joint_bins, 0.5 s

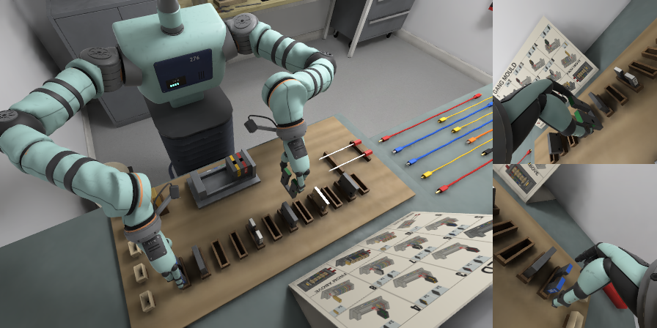R joints 99 63 -81 84 -126 69 -149, 675 -229 92, -1 0 -100, 100 1 -1, 52, tips 13 -5 104, 12 83 106, 5 37 62. L joints 93 43 -51 88 92 -111 94, 631 91 154, -3 0 -100, -100 -1 3, 35, tips 13 -7 104, 12 -72 105, 5 -38 53. Torso joints 170. Camera 864 -145 646, -53 26 -81, 45 89 -1

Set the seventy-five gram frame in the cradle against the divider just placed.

128 128 128 128 128 128 128 167 128 128 128 128 128 128 128 128 128 157 118 99 176 175 96 218 65 128 128 128 128 128 128 128 128 128 128
